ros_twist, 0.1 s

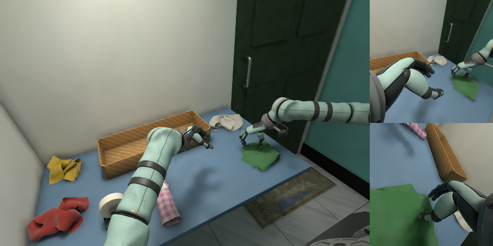R 569 -78 816, 0 0 -100, 71 71 0, 44, tips 13 11 104, 18 67 105, 3 67 105. L 541 147 950, -20 -74 -64, -97 26 1, 43, tips 12 -11 104, 18 -67 105, 3 -67 105. Base. Camera 98 397 1370, 77 -30 -56, -42 -91 -8

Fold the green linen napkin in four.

right_twist: {linear: {x: 0.000, y: 0.000, z: -0.019}, angular: {x: 0.00, y: 0.00, z: 0.00}}
right_gripper: {position: 0.043}
right_thumb: {thumb_x: 0.000, thumb_y: 0.000, thumb_z: 0.000}
right_index: {index_x: 0.000, index_y: 0.000, index_z: 0.000}
right_middle: {middle_x: 0.000, middle_y: 0.000, middle_z: 0.000}
left_twist: {linear: {x: 0.000, y: 0.000, z: 0.000}, angular: {x: 0.00, y: 0.00, z: 0.00}}
left_gripper: {position: 0.044}
left_thumb: {thumb_x: 0.000, thumb_y: 0.000, thumb_z: 0.000}
left_index: {index_x: 0.000, index_y: 0.000, index_z: 0.000}
left_middle: {middle_x: 0.000, middle_y: 0.000, middle_z: 0.000}
cmd_vel: {linear: {x: 0.000, y: 0.000}, angular: {z: 0.00}}
